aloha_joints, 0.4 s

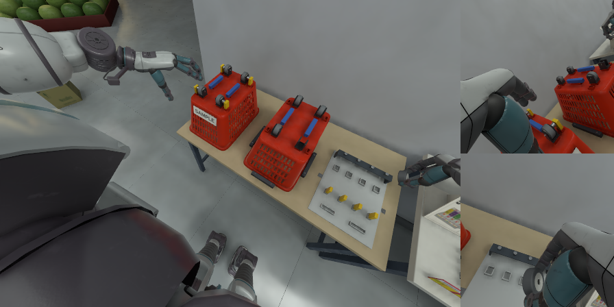R joints 16 73 -15 119 49 -63 57, 578 -440 288, 0 16 -99, 96 -28 -5, 26, tips 21 25 153, 22 87 155, 9 55 80. L joints 84 105 -89 123 141 -25 -63, 481 430 417, 31 -29 -91, -68 60 -43, 119, tips 21 14 152, 30 -130 154, 6 -130 154. Torso joints 552. Base. Camera 108 31 808, 43 23 -87, 47 -88 0
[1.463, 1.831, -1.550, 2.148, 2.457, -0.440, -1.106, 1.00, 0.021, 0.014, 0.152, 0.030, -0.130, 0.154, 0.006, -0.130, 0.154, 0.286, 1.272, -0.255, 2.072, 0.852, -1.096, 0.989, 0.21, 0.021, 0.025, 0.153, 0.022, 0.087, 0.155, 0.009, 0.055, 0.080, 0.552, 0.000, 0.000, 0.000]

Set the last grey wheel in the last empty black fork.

[1.462, 1.830, -1.549, 2.148, 2.455, -0.440, -1.104, 1.00, 0.021, 0.014, 0.152, 0.030, -0.130, 0.154, 0.006, -0.130, 0.154, 0.167, 1.349, -0.087, 2.127, 1.131, -0.884, 1.035, 0.09, 0.022, 0.043, 0.149, 0.024, 0.071, 0.151, 0.009, 0.055, 0.079, 0.552, 0.000, 0.000, 0.000]
